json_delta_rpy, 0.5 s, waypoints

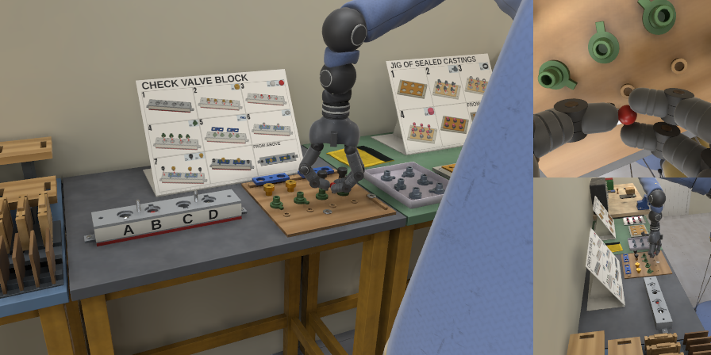R 557 -252 55, 0 0 -100, -81 -59 0, 4, tips 0 -14 158, 15 14 160, -15 10 159. Camera -52 579 520, 65 -65 -39, -71 -70 0

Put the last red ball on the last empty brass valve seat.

{"arm": {"position": {"x": 30.3, "y": 44.4, "z": 97.4}, "rotation": {"roll": 0.1, "pitch": -0.2, "yaw": -15.3}, "grip": 0.00, "thumb": {"thumb_x": 0.0, "thumb_y": 1.4, "thumb_z": -1.0}, "index": {"index_x": 0.0, "index_y": -3.0, "index_z": -2.0}, "middle": {"middle_x": 0.0, "middle_y": 0.1, "middle_z": -0.2}}}
